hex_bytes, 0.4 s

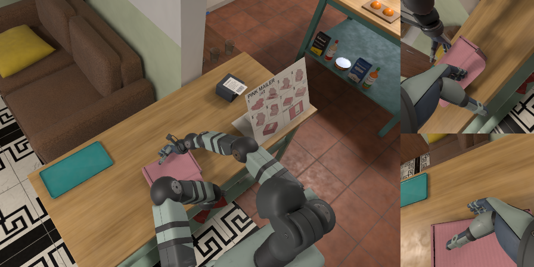R -125 1205 659, -70 53 -48, -9 60 80, 81, tips 13 -10 103, 18 90 104, 3 90 105, -10 90 102. L 40 1226 500, 7 100 4, 53 0 -85, 81, tips 13 10 103, 18 -89 104, 3 -88 105, -10 -90 102. Base. Camera 2120, 4 83 55, 100 -5 0

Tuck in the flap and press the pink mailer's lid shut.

8007F58018008008000008008008008008008008008008008008008007DE73D9147F87F98020008008008008008008007FD7F47FD800800800800800800
